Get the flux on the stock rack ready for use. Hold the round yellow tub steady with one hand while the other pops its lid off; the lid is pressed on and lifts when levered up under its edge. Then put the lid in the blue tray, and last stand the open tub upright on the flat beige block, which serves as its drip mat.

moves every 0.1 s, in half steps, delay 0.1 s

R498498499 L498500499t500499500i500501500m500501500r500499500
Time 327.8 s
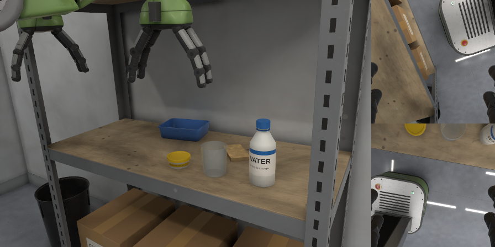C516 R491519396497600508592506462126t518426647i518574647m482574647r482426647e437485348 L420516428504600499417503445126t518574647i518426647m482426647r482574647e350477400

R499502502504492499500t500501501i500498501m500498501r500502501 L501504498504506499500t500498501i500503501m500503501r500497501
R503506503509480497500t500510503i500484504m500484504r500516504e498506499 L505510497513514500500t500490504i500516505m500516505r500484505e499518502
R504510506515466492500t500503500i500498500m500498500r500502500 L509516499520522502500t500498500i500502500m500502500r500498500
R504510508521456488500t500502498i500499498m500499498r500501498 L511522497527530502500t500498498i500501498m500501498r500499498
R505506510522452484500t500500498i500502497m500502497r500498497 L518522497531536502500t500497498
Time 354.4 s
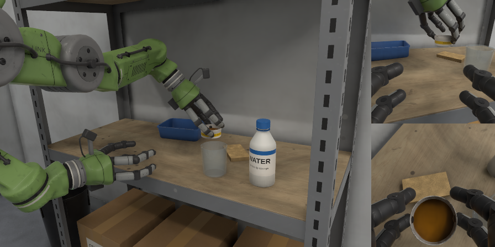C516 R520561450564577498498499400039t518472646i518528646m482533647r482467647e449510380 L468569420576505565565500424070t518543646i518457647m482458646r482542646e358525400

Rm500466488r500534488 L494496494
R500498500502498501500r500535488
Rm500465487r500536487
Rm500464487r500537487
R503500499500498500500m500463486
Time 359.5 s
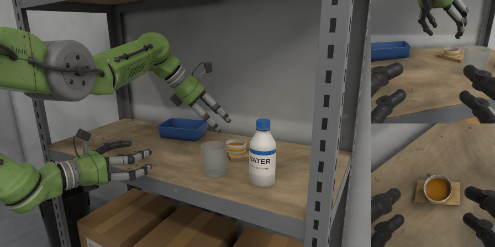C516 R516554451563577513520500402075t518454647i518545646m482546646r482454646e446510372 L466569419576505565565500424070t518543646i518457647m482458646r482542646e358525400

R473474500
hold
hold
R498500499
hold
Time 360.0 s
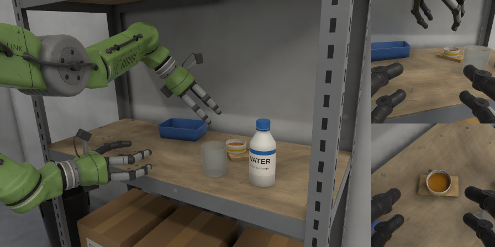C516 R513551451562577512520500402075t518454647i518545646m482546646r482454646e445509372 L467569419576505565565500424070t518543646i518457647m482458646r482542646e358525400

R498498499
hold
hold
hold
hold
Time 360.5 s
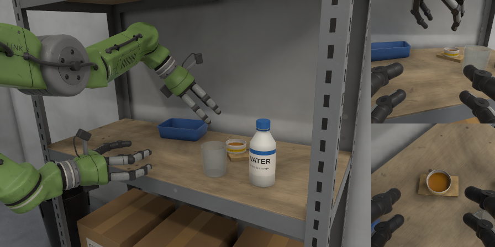C516 R513551451562577512520500402075t518454647i518545646m482546646r482454646e445509372 L467569419576505565565500424070t518543646i518457647m482458646r482542646e358525400

hold
hold
hold
hold
hold
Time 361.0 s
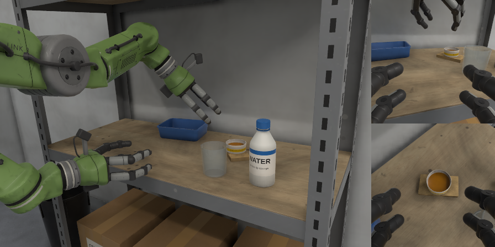C516 R513551451562577512520500402075t518454647i518545646m482546646r482454646e445509372 L467569419576505565565500424070t518543646i518457647m482458646r482542646e358525400

done
